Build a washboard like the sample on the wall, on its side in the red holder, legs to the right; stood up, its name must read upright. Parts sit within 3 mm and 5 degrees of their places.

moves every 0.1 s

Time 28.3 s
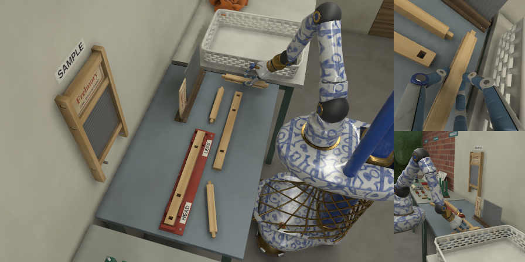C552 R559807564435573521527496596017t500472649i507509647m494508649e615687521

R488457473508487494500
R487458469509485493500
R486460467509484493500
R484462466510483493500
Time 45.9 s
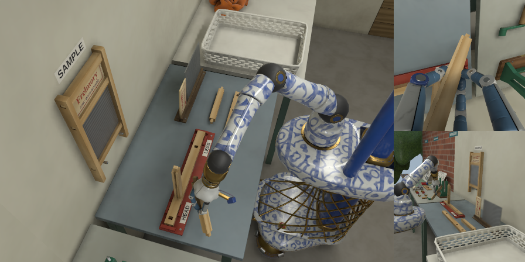C552 R495784384473596489423472443019t500467651i513503648m499505645e556699454

R491488493515490511500
R490490494515490510500
R488491495514490510500
R487493496514489510500
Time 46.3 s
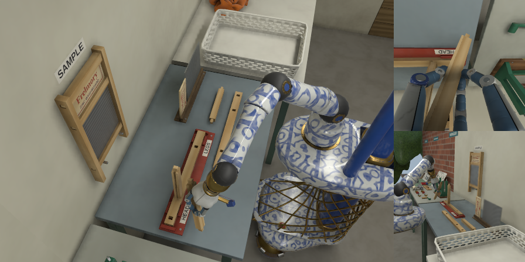C552 R490779381460592504437475426019t500467651i513503648m499505645e558699444

R485495497514489510500
R483497497514489510500
R481499498514490510500
R479502500514489510500
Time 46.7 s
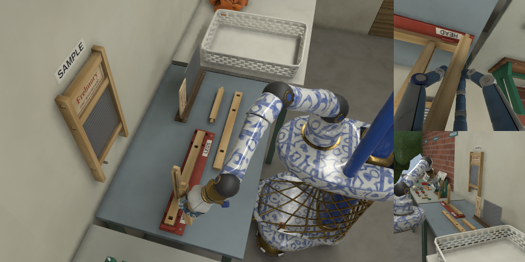C552 R482778380447583514452485413019t500467651i513503648m499505644e559702437

R477505501514489509500
R477507502513490508500
R479508502511491507500
R483507503507493506500
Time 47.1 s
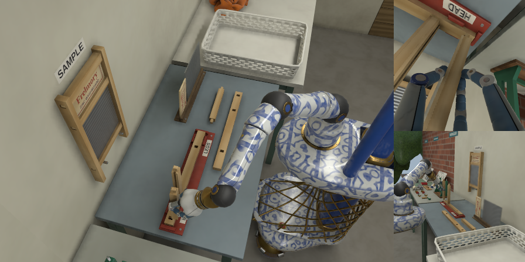C552 R473780381436574521467497406019t500467651i513503648m499505644e558707431

R489505502504496504500e496507499
R495503502502498502500
R498501501
hold
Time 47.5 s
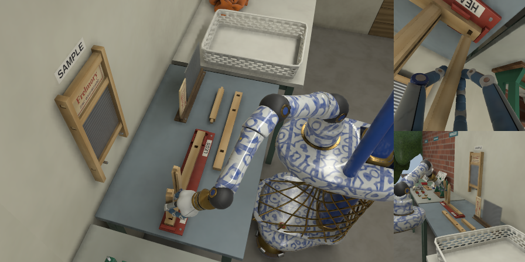C552 R469781382432570521471500404019t500467651i513503648m499505644e556709431

hold
hold
R500500500500501500500
R499501501499503499500
R498501501498505498500
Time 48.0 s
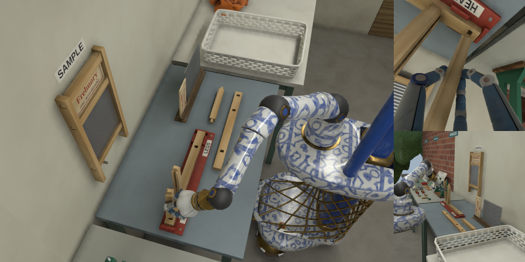C552 R469781382433571522468499405019t500467651i513503648m499505644e556710431

R497501501498506497500
R497501501498506497500
R497501501498505497500
R497500501498505498500
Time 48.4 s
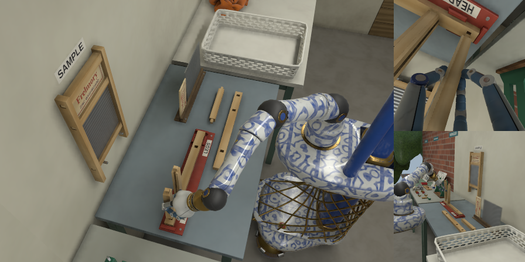C552 R468782383438575525460498408019t500467651i513503648m499505644e555714429

R497501501498506498500
R498502500
R499504500499502499500
R500504501
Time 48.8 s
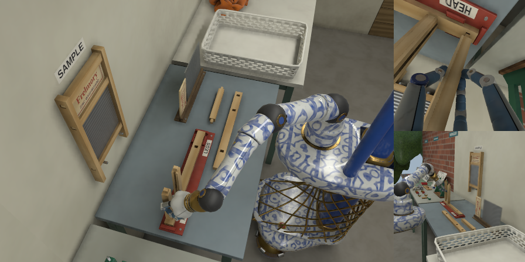C552 R467783383441576527455497411019t500467651i513503648m499505644e554717427

R500504500500500500500
R500504500
R501505500
R501505500
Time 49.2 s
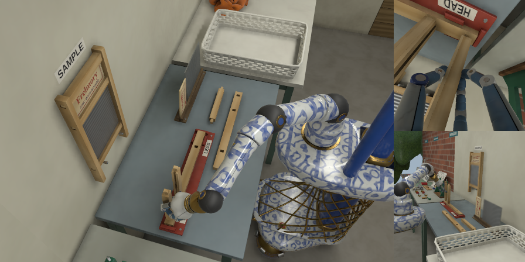C552 R467785383441576527456497410019t500467651i513503648m499505644e554718427

R500504501
R500504500
R500505500
R500505500
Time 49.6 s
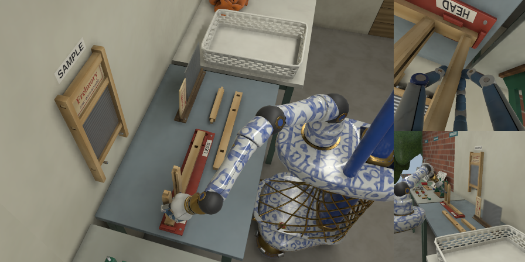C552 R467788383441576527456497410019t500467651i513503648m499505644e554719427

R500505501
R501503501
R500499500
hold
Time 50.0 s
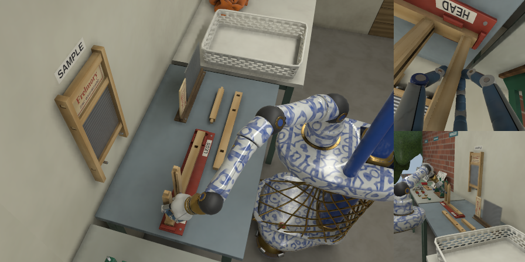C552 R467788383441576527456497410019t500467651i513503647m499505644e554719427

hold
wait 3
R501500500t500505499i497498498m494504503
Rt500484499i497509498m488507504
Ri498513498m488507504
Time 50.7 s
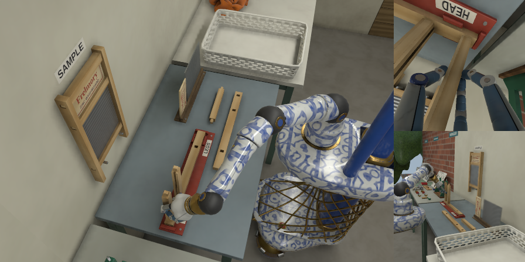C552 R467788383441576527456497410023t500464651i511505647m495508646e554719427

Rt500485498m489505503
Rt500488497i502500501m498499500
Rt500497497i502494501m502495498
Rt500503498i501493501m504495498
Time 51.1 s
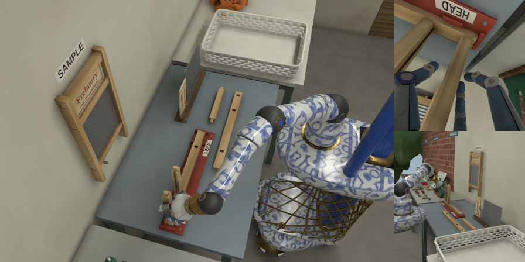C552 R467788383441576527456497410043t500447648i511513646m486511649e554719427

Rt500506499m503496499
hold
hold
Ri500499500
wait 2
R501499499
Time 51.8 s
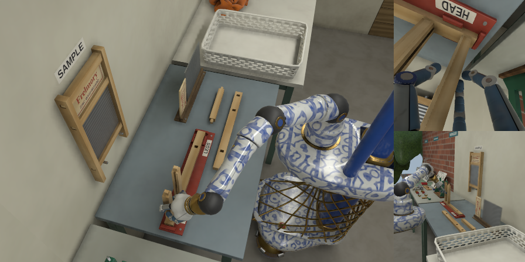C552 R467788383441576527456497410033t500452647i512507647m490506647e554719427

R504498498
R510496496
R517495495
R526494498499501498500
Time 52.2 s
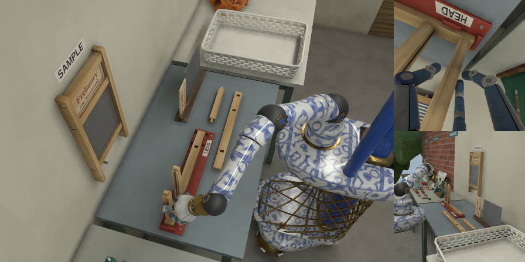C552 R471787381441576526456497410033t500452647i512507647m490506647e555716427

R533495504497502495500
R535496516495504492500
R535499527494506490500t500501500
R533501537492508488500
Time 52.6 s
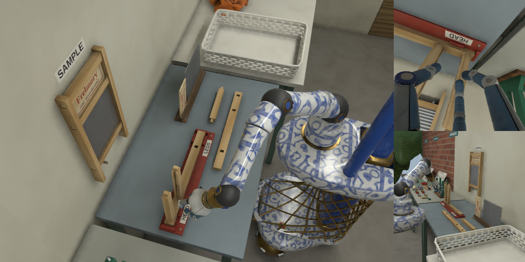C552 R485786387449583524451495413033t500452647i512507647m490506647e558704435

R530502544490509486500e502474547
R526503549489510486500e502477551
R522504552489511487500
R519505554489512487500
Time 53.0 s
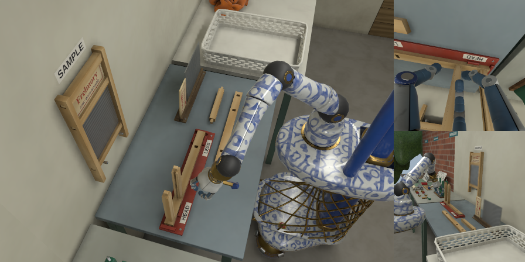C552 R498788406467593516439492421032t500453647i512507647m490506647e561693455

R517505555489513488500
R513506556489514489500
R511506556489514490500e510494549
R509506557488514490500
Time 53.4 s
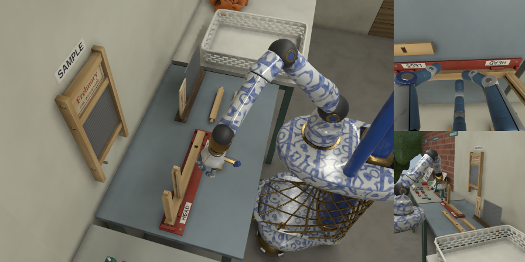C552 R505791428482598505424490436032t500453647i512507647m490506647e566688474

R507506558488514491500
R505507558488514492500
R505508558488514493500
R504507558488514494500
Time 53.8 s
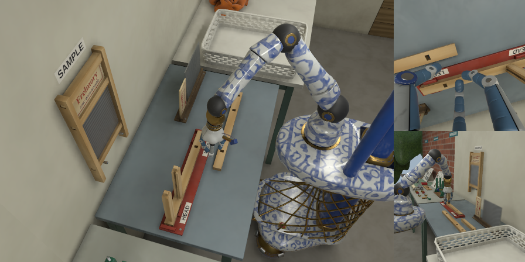C552 R509794451493599490411489455032t500453647i512507647m490506647e572688494

R503507559488514494500
R502508558488513494500e516519547
R502508558488513495500e517523547
R503509558488514496500
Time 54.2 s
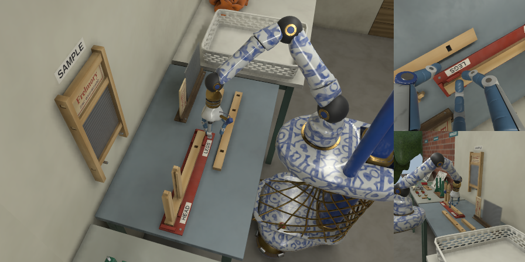C552 R511797475497596473404490475032t500453647i512507647m490506647e580695513

R503508558488514496500
R502509558487513496500
R502509558487513497500
R503509558487513497500
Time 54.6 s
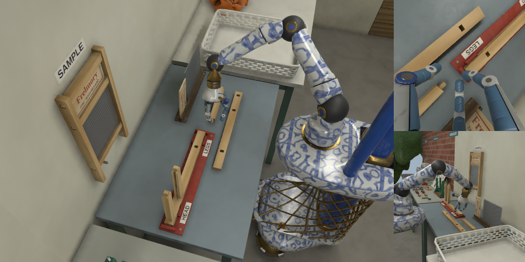C552 R512800499494590456400492497032t500453647i512507647m490506647e588706528

R504509557486513498500e518535529
R505510557486513498500e517539527
R506510556486513498500
R505508550488511499500
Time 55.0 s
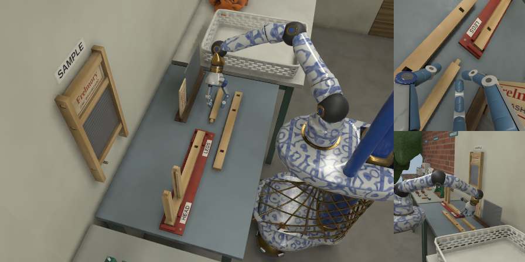C552 R514804522487579440401497517032t500453647i512507647m490506647e594722539

R505507542490509499500
R504505530492506499500
R502504519495504500500
R501502509498502500500
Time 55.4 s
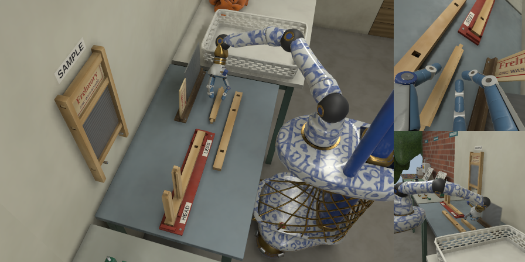C552 R516806535482572433404500527032t500453647i512507647m490506647e595732542

hold
hold
hold
hold
R500505499
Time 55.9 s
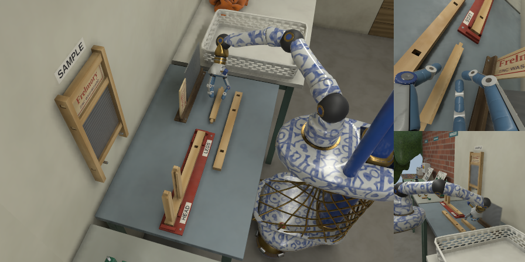C552 R516806536481571433404500527032t500453647i512507647m490506647e595732543

R500510498
R500517498501500499500
R501522499
R501522499
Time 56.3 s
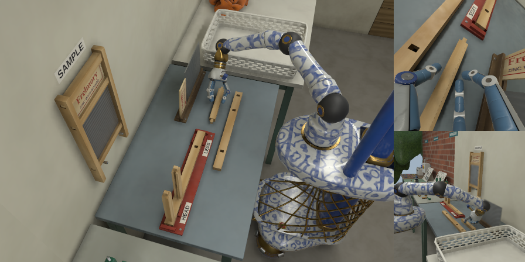C552 R516814535482572433404501527032t500453647i512507647m490506647e594736543

R500518500
R500512500
R500508500
hold
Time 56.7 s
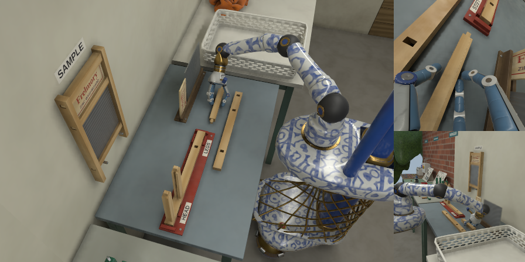C552 R516818535482572433404501527032t500453647i512507647m491506647e593739543

hold
Rm498500500
Rm497500500
Rt500511500i495497500m498500500
Rt500515501m502498500
Rt500515501m505497500
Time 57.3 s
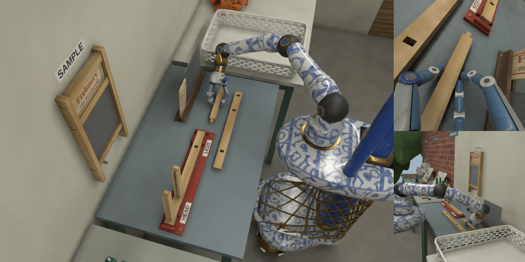C552 R516818535482572433404501527024t500462647i509505647m490505646e593739543

Rt500514501m507496500
Rt500515500i497498499m507495500
Rt500518498i496496498m506494499
Ri494493496m504492497
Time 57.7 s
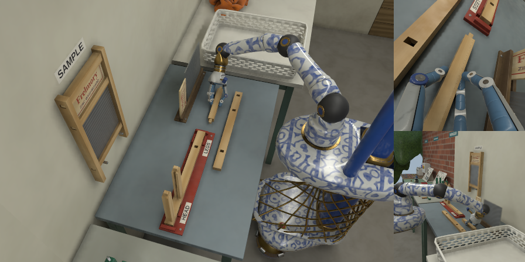C552 R517818535482572433404501527019t500468650i509508648m495507649e593739543

Ri492489494m499490496
Ri492487492m492490498
Ri492485492m489491499
hold
R500501500500500500500
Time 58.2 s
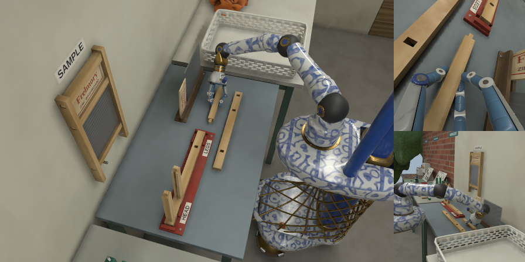C552 R516818535482572433404501527019t500468651i507507647m492506647e593739543

hold
hold
R500498500
R500493499
